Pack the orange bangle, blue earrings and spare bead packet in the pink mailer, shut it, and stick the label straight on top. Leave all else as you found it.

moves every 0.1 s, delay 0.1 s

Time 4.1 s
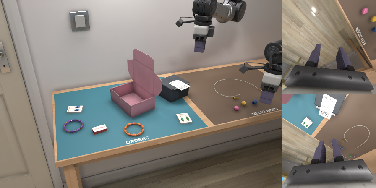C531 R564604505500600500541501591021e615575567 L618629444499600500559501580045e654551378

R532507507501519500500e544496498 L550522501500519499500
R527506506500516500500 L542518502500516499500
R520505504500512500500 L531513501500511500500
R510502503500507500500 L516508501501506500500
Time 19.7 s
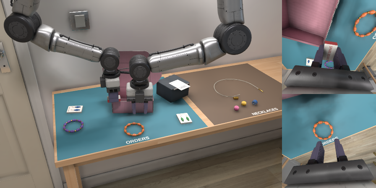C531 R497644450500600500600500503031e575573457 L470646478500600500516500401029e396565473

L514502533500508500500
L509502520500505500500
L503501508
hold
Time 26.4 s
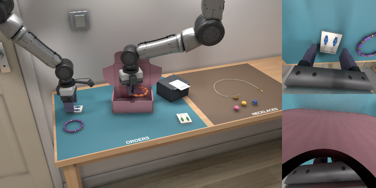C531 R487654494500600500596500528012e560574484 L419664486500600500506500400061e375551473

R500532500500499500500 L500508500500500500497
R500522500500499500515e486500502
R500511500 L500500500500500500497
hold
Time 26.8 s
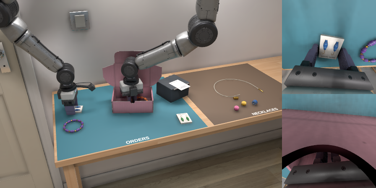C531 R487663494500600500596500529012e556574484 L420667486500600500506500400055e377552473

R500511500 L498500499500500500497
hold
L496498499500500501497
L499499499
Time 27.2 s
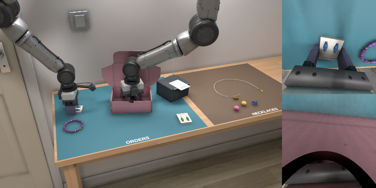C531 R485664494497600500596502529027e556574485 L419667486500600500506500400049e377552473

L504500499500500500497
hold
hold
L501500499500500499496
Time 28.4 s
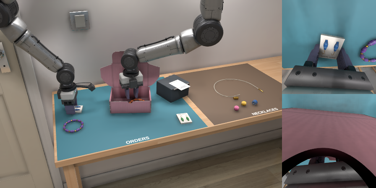C531 R488650494499600500595500532027e566574486 L420666485499600500507500400049e375551473

R518475498502483503500 L522471503500494499500
R519478500502482503497 L537473504500489499500e502502502
R520478502503481503500 L547478504500486500500e512510503
R520477503503481503500 L551481504500485500500
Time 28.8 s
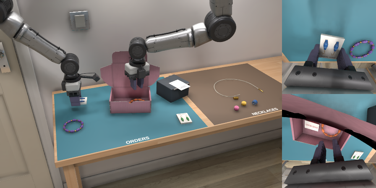C531 R495639493494600503584503555021e578570492 L431654487500600500519500402049e375551473

R520478504502482504500 L552484502499485500500
R519479505502482504500 L551487502500485500500
R519479508503482503500 L552490504500485500500
R519480508503482503500 L553492504500485500500
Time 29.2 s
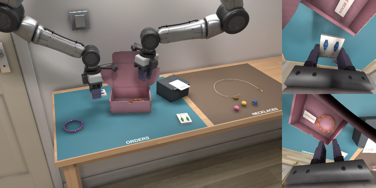C531 R504629495487599505565505576021e590563499 L453647488500600500541500409049e387560472

R519481510502482504500e524480520 L553494505500485500500e539522502
R518483512502482504500 L553497505500485500500e542521503
R516486514503483503500 L553500508500485500500e546519502
R516490513503483503500 L551501508500486500500
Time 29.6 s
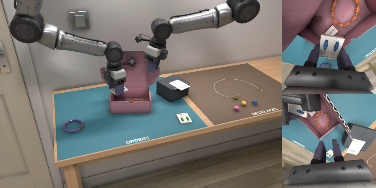C531 R512621500481598504542504591021e601554507 L477645491500600500561500420049e406569473

R515493515502482503500 L542502508500489500500
R514496517502482504500 L531502507500492500500
R511500518503482504500 L516501504501495500500
R511504517503483503500
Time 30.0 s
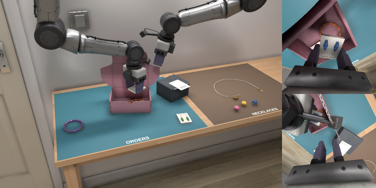C531 R518618507475597502515502599021e607545513 L493645494500600500572500431049e419573473

R508505514502486503500 L499501500500500500500
R506505512501489502500
R503503506 L500500500
R500501502
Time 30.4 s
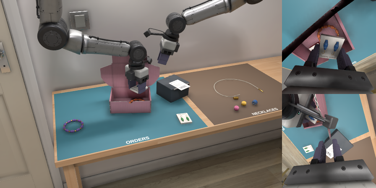C531 R522620513471596500496499600021e609541517 L494646494500600500573500431049e419573473

R500500499500500500500
hold
L499502500
L495510499
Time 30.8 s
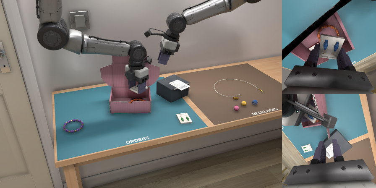C531 R522620513471596499496499600021e609541517 L494646494500600500573500431049e419573473

L491519499
L494529499
L498535500
L501531500
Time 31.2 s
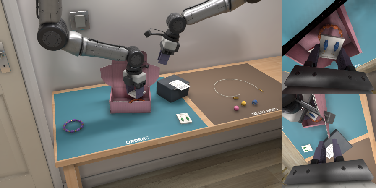C531 R522620513471596499496499600021e609541517 L491656494499600500573500431049e422574472

L500522500500500500512
L500511500
hold
hold
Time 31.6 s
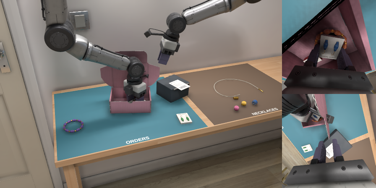C531 R522620513471596499496499600021e609541517 L491664494500600500573500431049e426574472

hold
hold
hold
hold
L500485500e490498503
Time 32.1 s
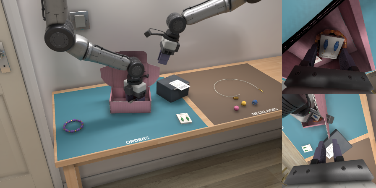C531 R522620513471596499496499600021e609541517 L491664494500600500573500431061e426574472

L499470500500500499461
L495462500500502499500
L490459497501504499500
L479460495502510497500
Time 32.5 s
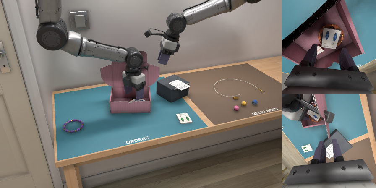C531 R522620513471596499496499600021e609541517 L489648493501600501570500429060e415572472

L468462493502515495500
L462463495503517494500e445478506
L463463498503518493500
L464465504503518493500
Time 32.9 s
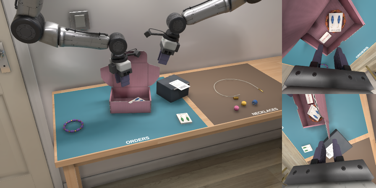C531 R522620513471596499496499600021e609541517 L475632491510599504551498414024e393563474

L465468509503518494500
L468473515503518494500
L470478520502518494500
L473487527502518494500
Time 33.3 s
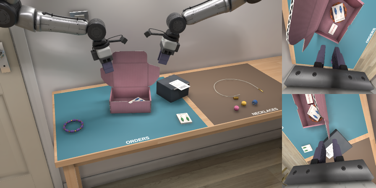C531 R522620513471596500496499600021e609541517 L460620497520598504526498403022e375549479

L476495531503518494500
L482503530503515495500
L487507525502511496500
L494505514
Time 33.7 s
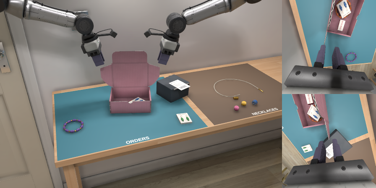C531 R522620513471596500496499600021e609541517 L452619508528596502505501400022e369541484

L498501504
L500500500500500500500
hold
R499501500 L500501500
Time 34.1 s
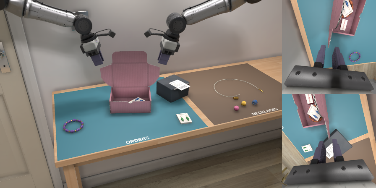C531 R522620513471596499496499600021e609541517 L451620511529596502502501400022e369540486

R493507500 L503509499
R487514499 L506517499
R487518499500499500500 L506519500
R492519500500499500479 L505518500500500500478
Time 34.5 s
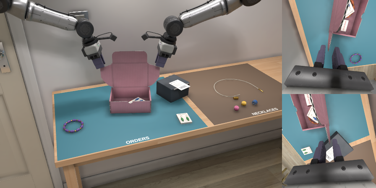C531 R517625513471596499495499600021e604545517 L453626511529596502502501400022e372543486

R495519500 L505517500
R495517499e490507500 L505515500
R496510500e493503501 L503509500
Re498500501
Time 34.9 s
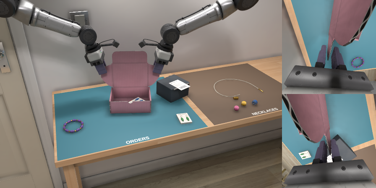C531 R515632513471596499495499600006e600548517 L455632511529596502502501400009e375546486

L500500500
hold
hold
hold
R500500498500505500500 L500500498500495500500
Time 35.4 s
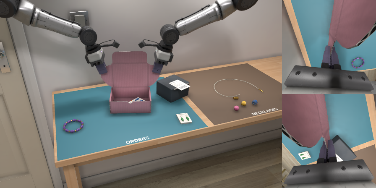C531 R515632513471596499495499600001e600548517 L455632511529596501502501400001e375546486

R500500497500510500500 L500500497500490500500
R500500494500514500500 L501500494500486500500
R500500494500517500500 L501500495500483500500
R499500493500519500500 L502501493500482500500
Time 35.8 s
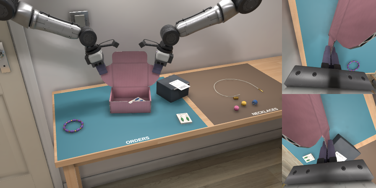C531 R515632511471596505515499599001e602551510 L455632509528596507522501402001e375549480

R498501494500519500500 L502501494500482500500e501507484
R498500494500519500500 L502500494500481500500
R497500495500518500500 L502500495500481500500
R497501494500518500500 L503501494500482500500
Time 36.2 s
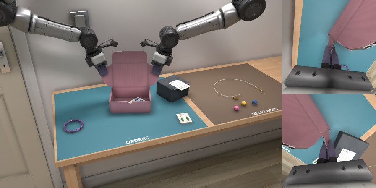C531 R514632508474596513542499591001e602556501 L456632506526596515549500413001e376552472

R497500495501519500500 L503500495500482500500
R497500494501519500500e495509483 L504500495500482500500
R496501495500518500500 L504501495500482500500
R496501496501518500500 L505501496501481500500
